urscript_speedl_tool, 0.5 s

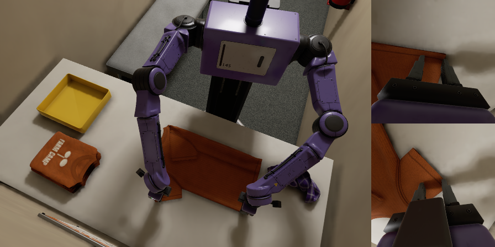R -79 1071 261, 0 100 0, -39 0 -92, 42. L 271 1070 212, 0 100 0, -39 0 -92, 42. Base. Camera 1093, 2 87 49, 100 -2 0

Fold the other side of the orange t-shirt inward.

speedl(in_tool([0.000, 0.000, 0.006, 0.00, 0.00, 0.00]), a=5) # right
rq_move(142) # right
speedl(in_tool([0.000, 0.000, 0.006, 0.00, 0.00, 0.00]), a=5) # left
rq_move(140) # left
set_base([0.000, 0.000, 0.000])
